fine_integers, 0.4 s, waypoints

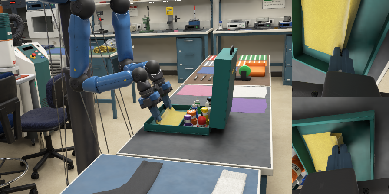R 409 -209 49, 34 1 -94, -94 0 -34, 2. L 410 -15 49, 35 0 -94, -94 0 -35, 2. Base. Camera 875 -1623 586, -33 90 -28, 94 33 -6
40944,-20868,4898,-20262,20291,-3539,209,41014,-1491,4902,-20199,20281,-3649,205,0,0,0

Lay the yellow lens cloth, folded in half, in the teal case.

39991,-20906,3648,-20262,20299,-3497,0,40084,-1522,3601,-20205,20293,-3650,0,-12,14,2
